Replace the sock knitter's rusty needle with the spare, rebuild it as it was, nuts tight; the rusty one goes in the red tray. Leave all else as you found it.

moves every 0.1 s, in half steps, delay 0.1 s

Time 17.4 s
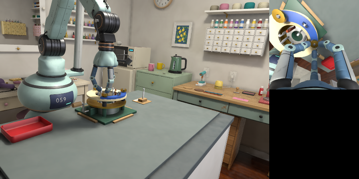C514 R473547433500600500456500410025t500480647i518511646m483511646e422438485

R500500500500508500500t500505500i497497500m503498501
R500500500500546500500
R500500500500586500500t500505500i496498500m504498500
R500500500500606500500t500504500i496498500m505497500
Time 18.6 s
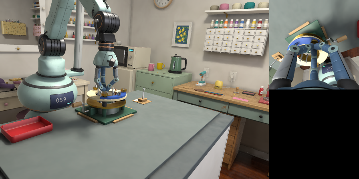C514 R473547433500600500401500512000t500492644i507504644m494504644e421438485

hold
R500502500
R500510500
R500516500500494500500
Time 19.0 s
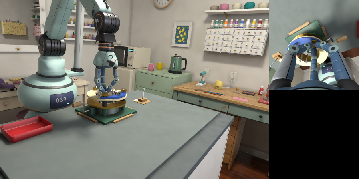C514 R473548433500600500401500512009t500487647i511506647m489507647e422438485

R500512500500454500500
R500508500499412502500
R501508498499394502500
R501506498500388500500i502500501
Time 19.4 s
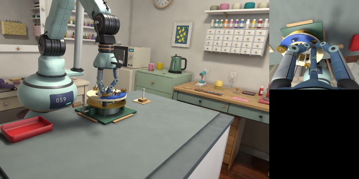C514 R473549433500600499405499470009t500487647i510507646m489505646e422438484

R501506498500390500500
R501506498500390500500m500502501
R501506498500386500500i503500501m501503501
R503506499500386500500
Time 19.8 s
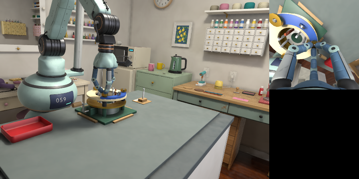C514 R473549433500600500456500410009t500487647i510507646m488505646e422438484

R502506501500386500500m501504501
R502506501500386500500i504500501
R503506499500388500500
R503506499499390502500m500504502
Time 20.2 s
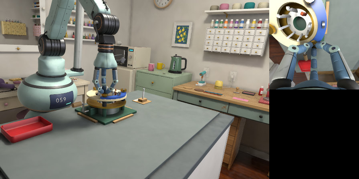C514 R472549433500600500538500407009t500487647i511507646m489505646e422438484

R502506501499388502500
R502506501502388501500i503500502m500505502
R502506501502388501500
R502508501500390500500
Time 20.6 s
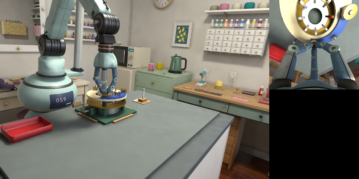C514 R473549433500600500594500465009t500487647i511506646m490506646e422438484

R501508503500388500500m498504502
R499508502499386502500
R499508502499386502500
R500508500501386503500
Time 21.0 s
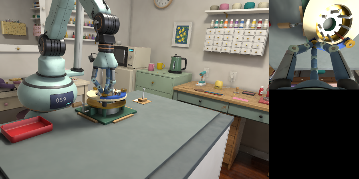C514 R473549433500600499590500544009t500487647i511507647m490506647e422438484

R500508500501386503500
R499508502499386502500m497504501
R499508502500388500500
R500508500500388500500
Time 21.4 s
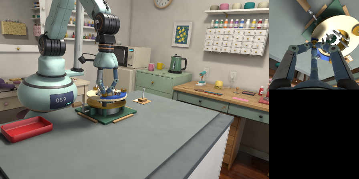C514 R473549433500600500527500596009t500487647i511506646m489507646e422438484

R500508500499390502500i504500502
R500506500499396502500
R500498500500434500500
R500490500500482500500
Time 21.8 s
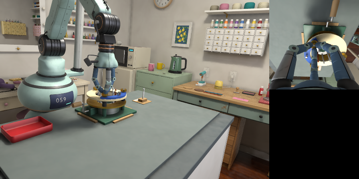C514 R473549433500600500454500589010t500487647i511507647m489508646e422438484

R500490500500540500500m499500501
R500494500500586500500i499500499m501498499
R500500500500606500500i497500499m502497499
R501500498500610500500
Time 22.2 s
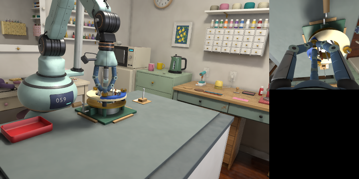C514 R473547433500600500491500600012t500487647i513506648m488508647e422438485

R500500500501610498500
R500500500501610498500
R500500500500612500500
R500500500500610500500
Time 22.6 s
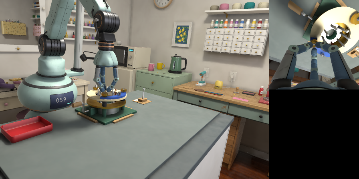C514 R473547433500600500567500575010t500487647i511506647m489507647e421438485

R500500500500610500500
R500500500500608500500
R500502500500612500500
R500502500501612498500
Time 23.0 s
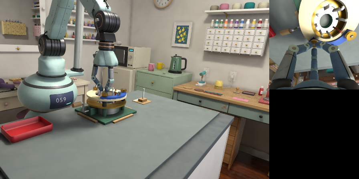C514 R473547433500600499600500502010t500487647i511506647m489507647e421438485

R500500500501610498500
R500500500503610499500
R500500500502610501500
R500500500500610500500
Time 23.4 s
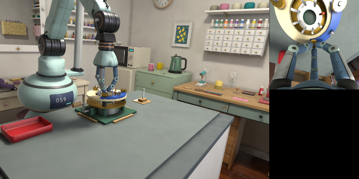C514 R473547433500600500569500427010t500487647i511506647m489507647e422438485

R500500500500610500500
R500500500500610500500
R500500500500612500500
R500500500500610500500
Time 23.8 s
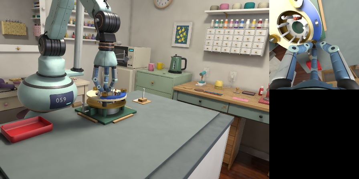C514 R473547433499600500493500400010t500487647i511506647m489507647e422438484

R500500500500608500500
R500500500500610500500
R500500500498612499500
R500500500498612499500
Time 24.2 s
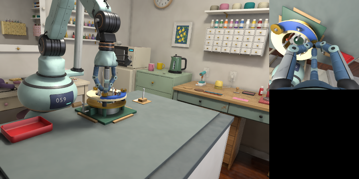C514 R473547433499600500423500436010t500487647i511506647m489507647e422438484

R500500500501614498500
R500500500501604498500
R500500500500566500500
R500500500500522500500
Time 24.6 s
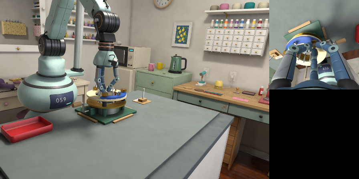C514 R473547433500600500400500508010t500487647i511506647m489507647e421438485

hold
hold
R500510500
R500518500500492500500
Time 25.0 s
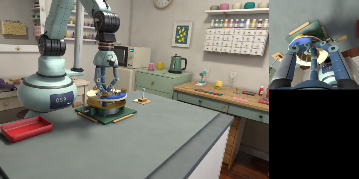C514 R473547433500600500401500513010t500487647i511506647m489507647e421438485

R500514500499454502500
R499508502499412502500i501500500
R500508500500392500500
R500506500502390501500
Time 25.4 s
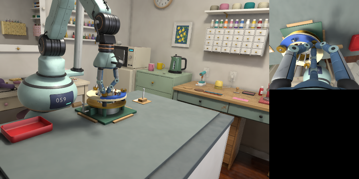C514 R473549433500600499405500470008t500487647i510507646m489505646e422438484

R500506500502390501500
R500506500500386500500i502500501m499503501
R500506500500388500500i503499501
R500506500500388500500
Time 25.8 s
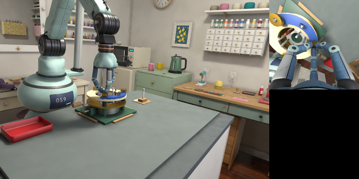C514 R473549433500600500457500410008t500487647i510507646m489505646e422438484

R500506500500388500500m499504502
R500506500499388502500
R500506500499388502500i503499502
R502506501502386501500i503499502m498505502
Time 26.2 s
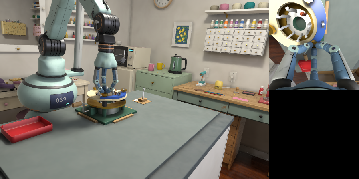C514 R473549433500600499537499407008t500487647i510507646m490505646e422438484

R502506501502388501500i504499502
R500506500499388502500m498505502
R500506500499388502500
R499506502499386502500m497505502
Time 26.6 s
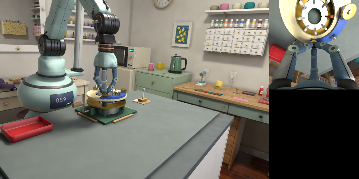C514 R473549433500600499594500465009t500487647i510507646m490506646e422438484

R499508502500390500500i505499502
R500508500501388503500
R500508500501386503500
R500508500499386502500m496504502
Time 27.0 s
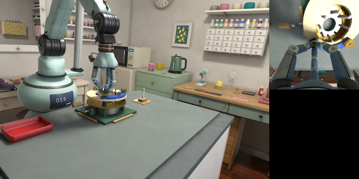C514 R473548433500600500590500544009t500487647i510507646m490507646e422438484

R500508500500386500500i505499502
R500508500500386500500
R498508499499388502500i506499502
R498508499499388502500m495503502
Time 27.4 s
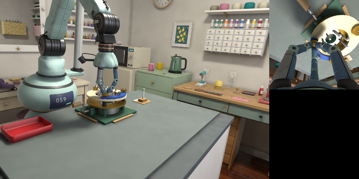C514 R473548433500600500528500596009t500487647i511507646m490507646e422438484

R500508500499388502500
R500506500500396500500
R500498500500432500500
R498490499500480500500m496502502
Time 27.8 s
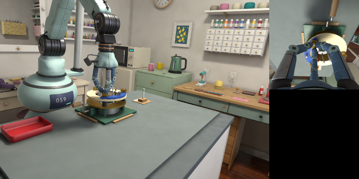C514 R473548433500600500454500589011t500487647i512506647m488508647e422438484

R500490500500540500500m500499501
R500494500500586500500i498501500m503497499
R500500500500606500500i496501499
R500500500500612500500
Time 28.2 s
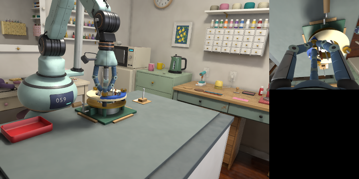C514 R473547433500600500490500599013t500487647i515506648m487508648e421438485

R500500500500610500500i497500499m501499499
R500500500500612500500
R500500500500610500500
R500500500500610500500
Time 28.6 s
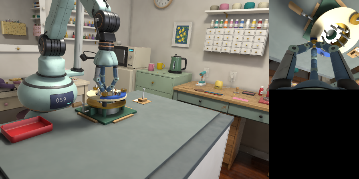C514 R473547433500600500566500575010t500487647i512506647m489506647e421438485

R500500500500612500500
R500500500501612498500
R500502500501610498500
R500502500500610500500
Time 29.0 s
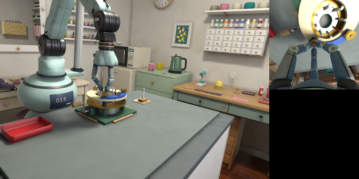C514 R473547433500600500600500502010t500487647i511506647m489506647e421438485

R500500500500612500500
R500500500500612500500
R500500500501610498500
R500500500501612498500
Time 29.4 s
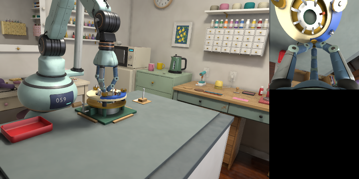C514 R473547433500600500569500428010t500487647i511506647m489506647e421438485

R500500500500610500500
R500500500500610500500
R500500500501612498500
R500500500501612498500
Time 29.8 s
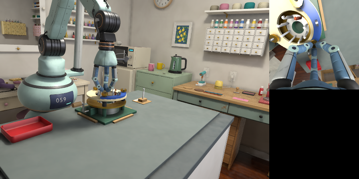C514 R473547433500600500494500400010t500487647i511506647m489506647e422438485

R500500500500612500500
R500500500500610500500
R500500500500610500500
R500500500500612500500
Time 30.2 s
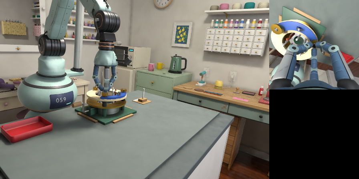C514 R473547433500600500423500437010t500487647i511506647m489506647e421438485

R500500500500612500500
R500500500501604498500
R500500500501566498500
R500500500500522500500
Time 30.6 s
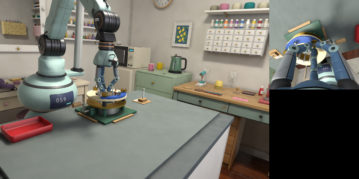C514 R473547433500600500400500508010t500487647i511506647m489506647e421438485

hold
hold
R500510500
R498518499500492500500
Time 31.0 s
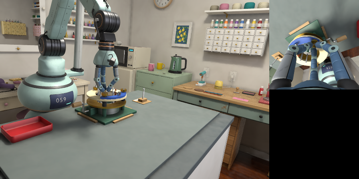C514 R473547433500600500401500512010t500487647i511506647m489506647e421438485

R500514500500454500500
R500508500500414500500
R500508500499394502500
R500506500499388502500i502500501m501502501
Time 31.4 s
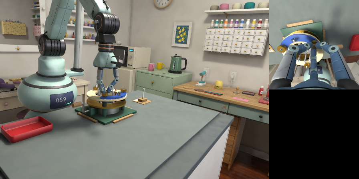C514 R473548433500600500404500471009t500487647i510507646m488505646e422438484

R500506500500386500500m501503501
R500506500502386501500
R500506500502388501500i503500501m501504501
R502506501500388500500m500504501
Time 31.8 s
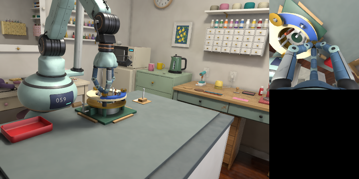C514 R473548433500600500458500409009t500487647i510507646m489505646e422438484

R502506501500388500500i503499501
R500506500500388500500
R500506500502388501500i504499501m499504501
R502506501501388503500
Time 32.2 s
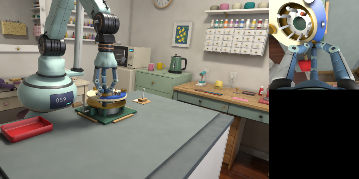C514 R473548433500600500537499407009t500487647i510507646m489506646e422438484

R502506501499386502500i504498501
R500506500500388500500m499504502
R499506502500388500500
R499506502499386502500m498504502
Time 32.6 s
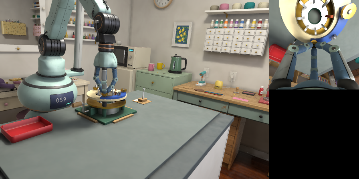C514 R473548433500600500593500464009t500487647i511507646m490506646e422438484

R499506502501386503500i504499502
R499506502501386503500m497504502
R499506502500388500500
R499506502500386500500
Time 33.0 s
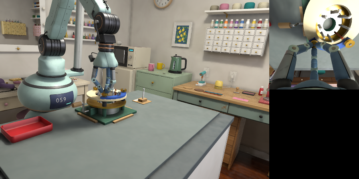C514 R473548433500600500590500544009t500487647i511506646m490506646e422438484

R500506500499386502500i505499502
R500506500499386502500m497504502
R500506500499386502500
R498506499499388502500m496504502
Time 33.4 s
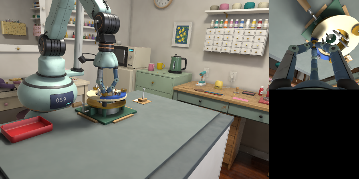C514 R473548433500600500528500596009t500487647i511506646m490507646e422438484

R498508499499388502500i505499502
R498506499500398500500
R500498500500434500500
R500490500500482500500m496503503
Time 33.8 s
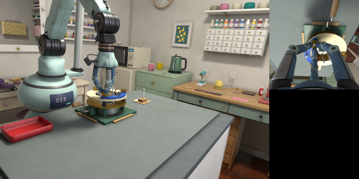C514 R473548433500600500454500589010t500487647i511506646m489508647e422438484

R500490500500540500500i503500502m497501502
R500494500500586500500i498501500m501497499
R500500500500606500500i496501499m503497498
R500500500500612500500i496501498m503497498
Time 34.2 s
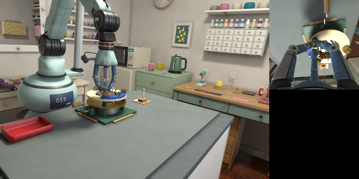C514 R473547433500600500490500600014t500487647i514506648m486508648e421438485

R500500500500610500500
R500500500500612500500
R500500500501610498500
R500500500501610498500
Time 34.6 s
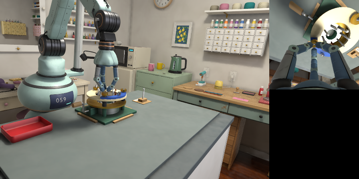C514 R473547433500600499566501575010t500487647i511507647m488507647e421438485

R500500500502610501500
R500502500502610501500
R500502500500610500500
R500500500500612500500
